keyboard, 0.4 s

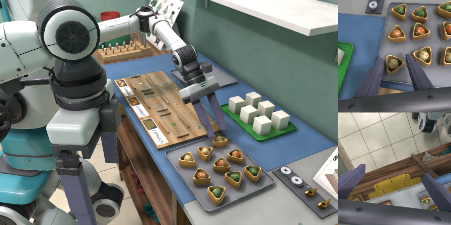R -116 355 323, 0 100 0, 9 0 100, 128. L 150 550 734, 39 80 -46, -76 0 -65, 50. Base. Camera 616, -1 55 84, 100 1 0

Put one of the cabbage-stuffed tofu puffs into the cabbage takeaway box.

L> d5 f21 s6
